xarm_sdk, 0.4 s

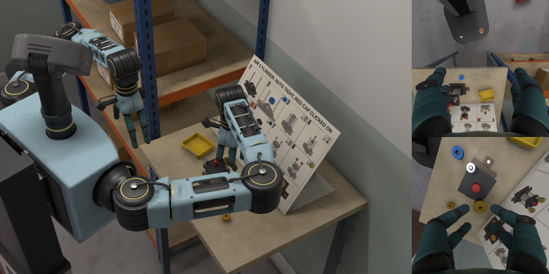R 472 -158 137, 2 -8 -100, 95 31 0, 35, tips 19 -26 131, 19 25 131, -19 25 131, -19 -25 131. L 290 68 232, 0 0 -100, 27 96 0, 112, tips 19 66 131, 19 -66 131, -19 -66 131, -19 66 131. Base. Camera -340 -859 1255, 51 51 -69, 71 -70 1
right.set_servo_cartesian([472.0, -157.6, 136.8, -180.0, 4.5, 108.0])
right.set_gripper_position(265)
right.move_thumb(19.1, -25.8, 130.9)
right.move_index(18.6, 25.2, 130.9)
right.move_middle(-18.6, 25.2, 130.8)
right.move_ring(-18.6, -25.0, 130.8)
left.set_servo_cartesian([290.3, 67.5, 231.6, 180.0, 0.0, 164.3])
left.set_gripper_position(850)
left.move_thumb(18.6, 66.0, 131.1)
left.move_index(18.6, -66.1, 131.0)
left.move_middle(-18.6, -66.1, 131.0)
left.move_ring(-18.6, 66.0, 131.1)
base.move(0.0, 0.0, 0.0)

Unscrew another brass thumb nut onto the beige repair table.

right.set_servo_cartesian([454.3, -153.4, 136.8, -179.7, 5.0, 44.8])
right.set_gripper_position(266)
right.move_thumb(19.1, -25.6, 130.8)
right.move_index(18.6, 25.1, 131.0)
right.move_middle(-18.6, 25.0, 130.3)
right.move_ring(-18.6, -24.6, 130.4)
left.set_servo_cartesian([290.3, 67.6, 231.4, 180.0, 0.1, 164.3])
base.move(0.0, 0.1, 0.0)
